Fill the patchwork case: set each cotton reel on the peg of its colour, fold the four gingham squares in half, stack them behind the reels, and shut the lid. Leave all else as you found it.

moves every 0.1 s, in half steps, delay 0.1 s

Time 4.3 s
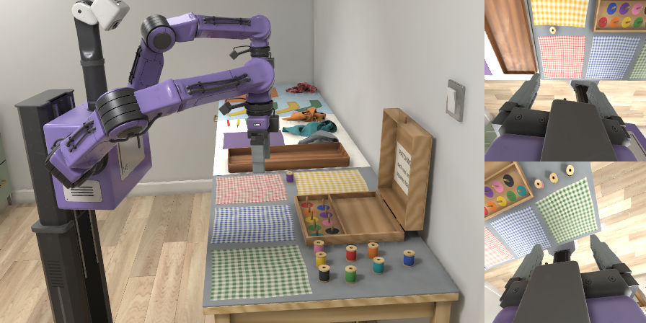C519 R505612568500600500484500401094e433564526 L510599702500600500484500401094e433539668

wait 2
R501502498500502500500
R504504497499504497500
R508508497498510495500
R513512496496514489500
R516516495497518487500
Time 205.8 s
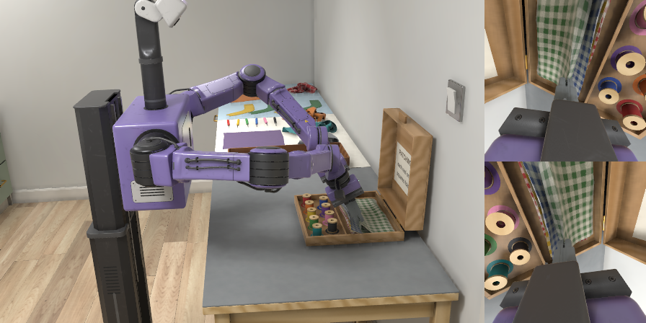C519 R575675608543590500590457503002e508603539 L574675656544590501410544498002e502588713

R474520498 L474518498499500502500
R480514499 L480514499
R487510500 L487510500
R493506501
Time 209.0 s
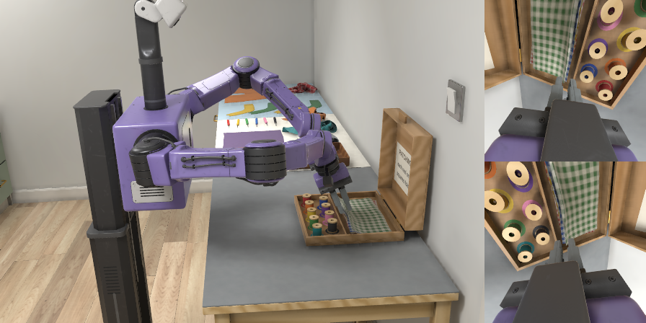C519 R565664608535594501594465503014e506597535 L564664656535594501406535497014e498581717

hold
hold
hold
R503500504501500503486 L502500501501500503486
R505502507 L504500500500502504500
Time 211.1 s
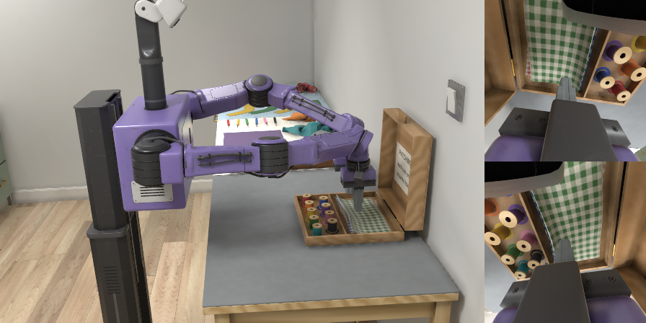C519 R577674623501600500600499502000e510608572 L576674656500600500400500499000e508596700

R470526501 L469526500e495506522
R471518499 L469520500
R476514499 L475514501
R480508499 L482508500
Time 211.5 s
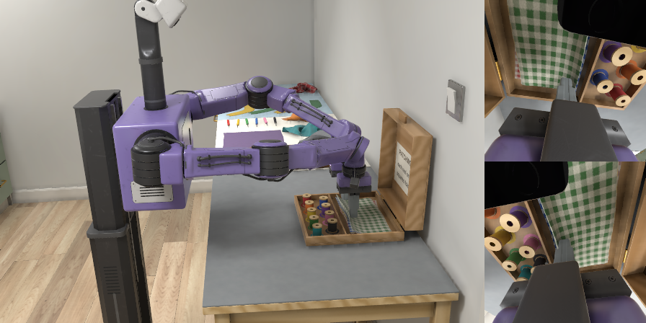C519 R573678623500600500600500502000e511609568 L572678656499600500400499499000e507596703

hold
L494502499
hold
hold
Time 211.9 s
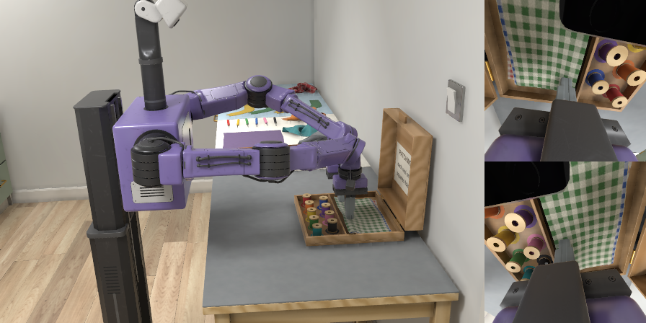C519 R571679623500600500600500502000e511609566 L570679656500600500400500499000e507596704

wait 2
R499502502 L499502502
R497504501 L499504502
R497508501e500512500 L497506501
R496508500 L497508501
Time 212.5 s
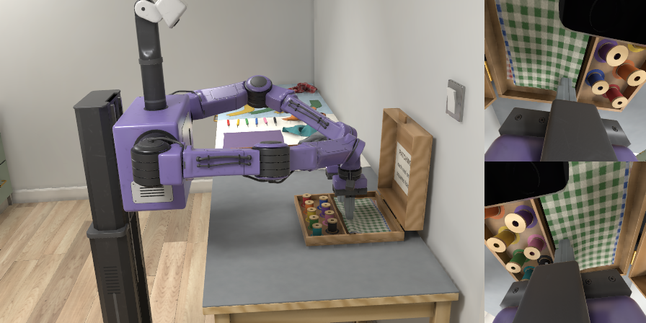C519 R570679623500600500600500502000e511609566 L570679656500600500400499499000e507596704

R496510500502502501500 L496508500
R496508500 L497510501
R497510501 L497510501501500498500
R497510501 L497510501
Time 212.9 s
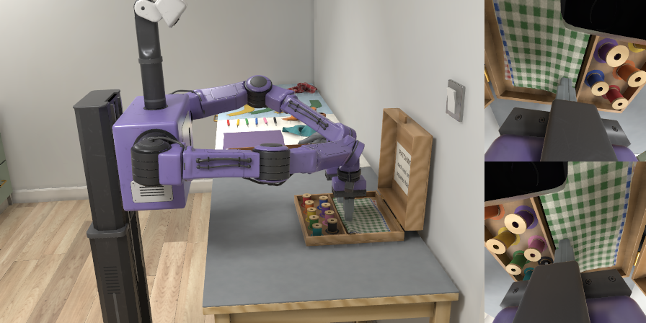C519 R570680623500600501600500501000e511610565 L569680656500600500400500499000e507596704

R503498499 L502498501500500500500
hold
hold
hold
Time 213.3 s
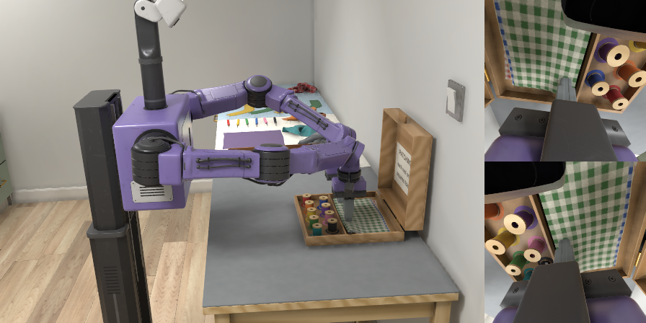C519 R570680623500600501600500501000e511610565 L570680657500600500400500499000e507596704

hold
R500500500
R500498500 L498498499
R500494500 L500494500
R500484500 L500486500
R500474500498500499500 L500476500
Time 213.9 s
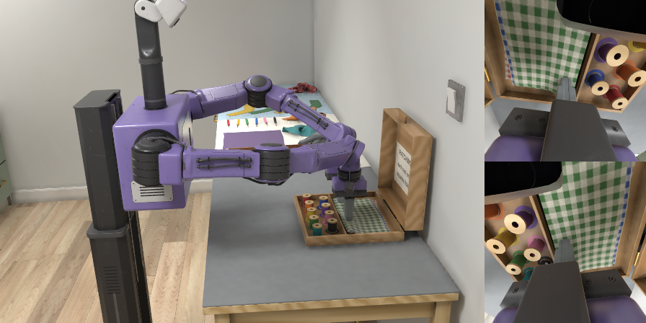C519 R570680623500600501600500501000e511610565 L570679657500600500400500499000e507596704

R500462496 L500464500501500498500
R504452488498498495500 L504454502501500494500
R509444478498498490500 L508446506501500489500
R514442467499500484500 L514442512501500485500
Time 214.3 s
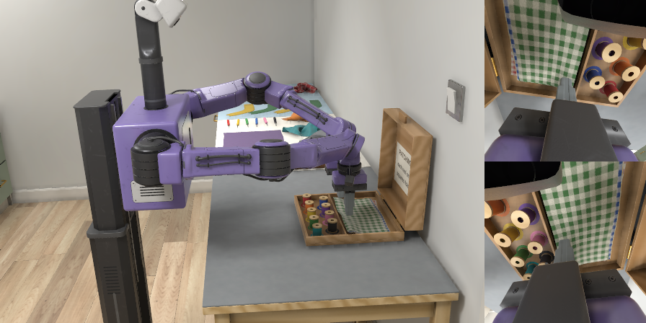C519 R570674623501600500600499501000e511607564 L570674657501600500400501499000e506593705

R518440460501500480500e499466439 L517440515501500480500
R521440454500500478500 L521440517500500478500e480466530
R522440453500500478500 L521440517500500478500e480470530
R521442454500500478500 L521444517500500478500e480474530
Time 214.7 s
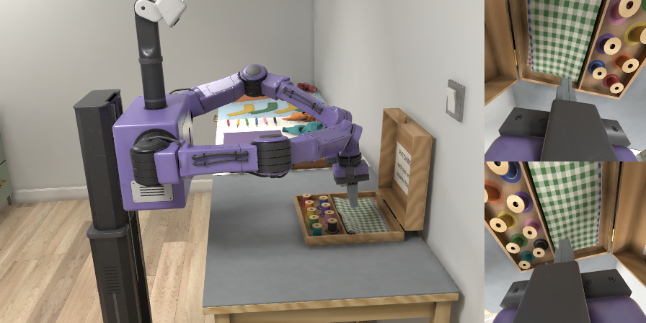C519 R573665617512599500599488501000e511601556 L573665659512599501401512499000e504587708

R519448458501500480500 L517448515501500480500e483478525
R516454463500500482500 L515454514500500482500e485480521
R513464471500500487500 L512464511500500487500
R511472479501500489500 L511474510501500489500
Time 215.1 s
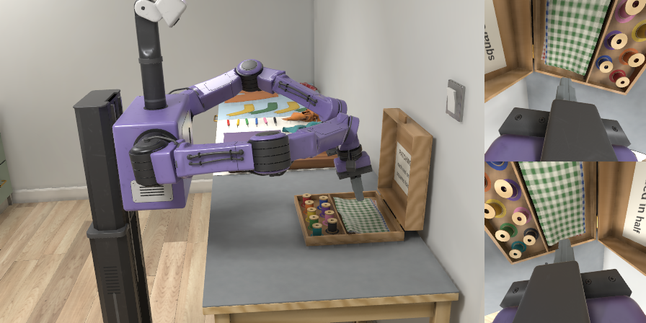C519 R576656610523597500597477501000e509596546 L575656662523597501403523499000e500583713

R507482486 L508484506
L504490504500500496500
hold
R501498498498500499500
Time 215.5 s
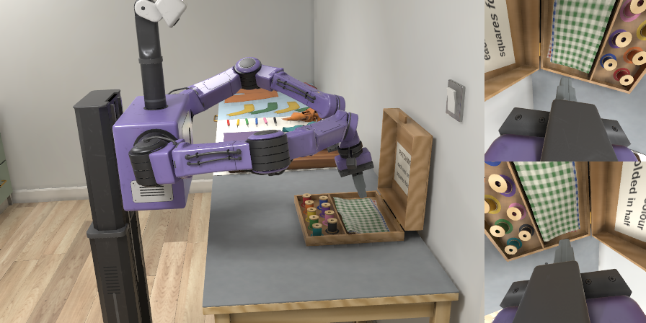C519 R577654608526597500597474501000e509595544 L576654662526597501403526499000e500582714

hold
hold
R502496496501500498500 L502496501499500497500
R505490494503498495500 L504490504498500495500
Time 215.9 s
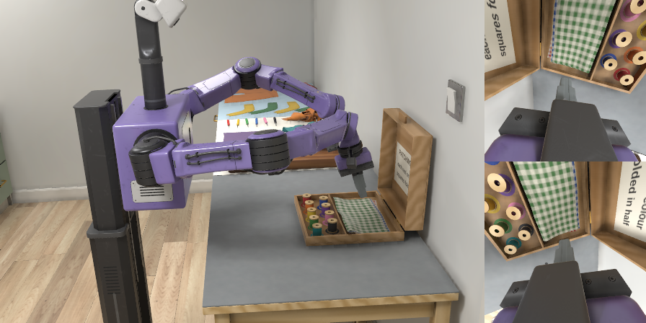C519 R577654608526597500597474501000e509595544 L576654662526597501403526499000e499582714

R512480486503498490500 L511480510498500490500
R517470479505496485500 L515468514496502485500
R522458473506496479500 L521456522495504479500
R529448465508496475500 L527446527493504474500
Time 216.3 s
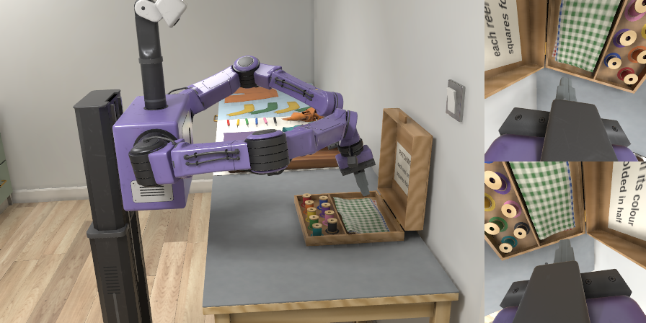C519 R579651606531595502595469502000e508594542 L578651664531595499405531499000e498581716

R533436461509494469500e478492442 L531438531491504469500
R536430455510494467500 L534432535490504466500
R538428452511492465500 L536426536488506465500
R540426451511492465500 L537424537489506463500e463504551
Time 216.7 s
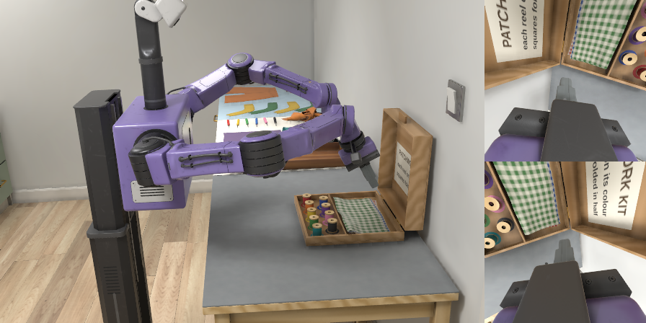C519 R585640599547588508588452503000e504592531 L583641669548588494412548499000e492579724

R540424451512492463500 L537424539489506463500e464508549
R542424452512494463500 L538426539491504464500e467510544
R545426455511494465500 L543428535490504466500
R553432462509494469500 L550432530491504469500
